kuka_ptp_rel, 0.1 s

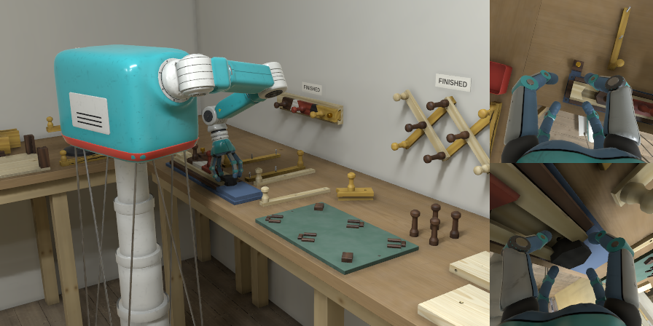R joints 82 19 -102 95 -94 81 19, 333 -92 892, -9 -34 -94, -25 -90 35, 77, tips 0 -46 123, 41 0 124, 0 45 123, -39 0 124. L joints 51 68 -50 130 -125 84 22, 450 276 1064, 49 0 -87, 59 -74 33, 55, tips 0 35 124, 35 0 123, 0 -34 123, -34 0 123. Torso joints 555. Base. Camera -1044 -1477 1519, 70 66 -29, 68 -73 -3

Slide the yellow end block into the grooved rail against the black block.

R: PTP_REL {A1 0.01, A2 -0.05, A3 0.01, A4 -0.05, A5 0.02, A6 0.02, A7 -0.01}
R: GRIP(72.9)
R: SET_index({index_x -4.6, index_y 0.0, index_z 0.9})
L: PTP_REL {A1 -0.04, A2 0.05, A3 0.02, A4 -0.01, A5 0.01, A6 -0.07, A7 -0.03}
L: GRIP(55.4)
